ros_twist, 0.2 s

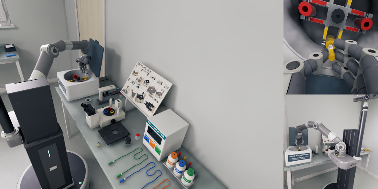R 491 -544 992, 2 1 -100, 99 17 2, 11, tips 0 -16 175, 30 14 177, 0 18 178, -30 14 177. Base. Camera -1064 39 1844, 62 -56 -56, -60 -79 12

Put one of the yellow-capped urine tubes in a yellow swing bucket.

twist: {linear: {x: -0.004, y: 0.000, z: -0.081}, angular: {x: 0.00, y: 0.00, z: 0.00}}
gripper: {position: 0.000}
thumb: {thumb_x: 0.000, thumb_y: 0.007, thumb_z: -0.001}
index: {index_x: 0.000, index_y: 0.000, index_z: 0.000}
middle: {middle_x: 0.000, middle_y: 0.000, middle_z: 0.000}
ring: {ring_x: 0.000, ring_y: 0.000, ring_z: 0.000}
cmd_vel: {linear: {x: 0.000, y: 0.000}, angular: {z: 0.00}}
